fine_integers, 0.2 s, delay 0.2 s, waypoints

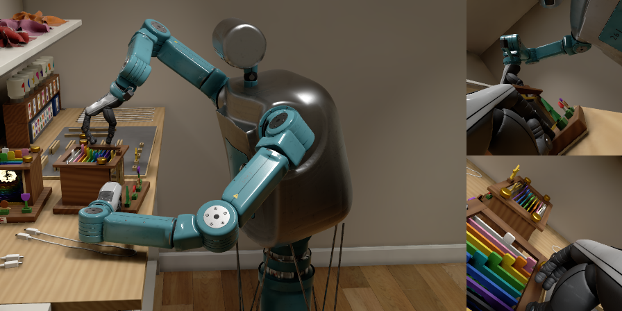R 523 -141 155, 0 0 -100, 91 -41 0, 28, tips 15 26 124, 24 68 125, 6 68 125. L 511 66 28, -24 -73 -64, 20 60 -77, 0, tips 21 -44 81, 17 -51 125, 6 -44 75. Base. Camera 705 1598 638, -30 -91 -30, -95 31 1
52337,-14112,15490,26378,17016,-2,2781,1473,2556,12423,2372,6827,12537,615,6847,12549,51146,6606,2838,-4285,-26915,12713,0,2090,-4434,8062,1672,-5058,12525,614,-4352,7462,0,0,0

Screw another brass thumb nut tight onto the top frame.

52404,-14338,17158,26515,16854,-4,3128,1473,2256,12423,2372,7127,12537,615,7047,12549,51153,6619,2625,-4273,-26933,12643,0,2137,-4411,8060,1707,-5100,12478,609,-4364,7462,7,19,-2
